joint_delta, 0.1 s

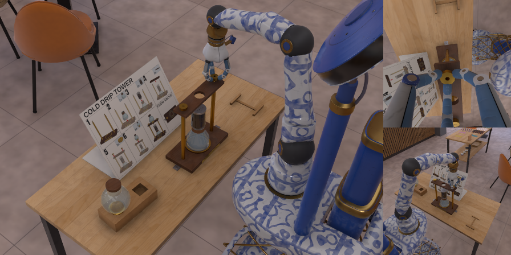R joints 50 15 35 96 -9 71 -153, 459 -158 308, 0 0 -100, -76 65 0, 23, tips 0 -20 146, 18 10 146, -16 10 146. Torso joints 472. Base. Camera -211 1041 1435, 38 -59 -71, -84 -55 1

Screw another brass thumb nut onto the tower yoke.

R499502500503499495502485t501509496i483491491m513495494 B500500500
